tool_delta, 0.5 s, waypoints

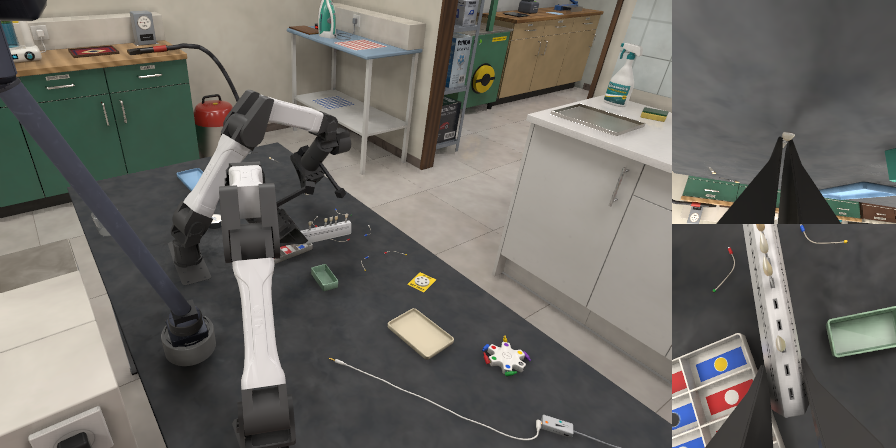R -66 641 963, 47 85 24, 43 2 -90, 27. L -76 694 1302, -43 80 42, -72 -2 -70, 4. Camera 727, 2 53 85, 100 -3 0

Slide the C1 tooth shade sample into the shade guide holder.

R500500500500500500495 L551556412497554516499
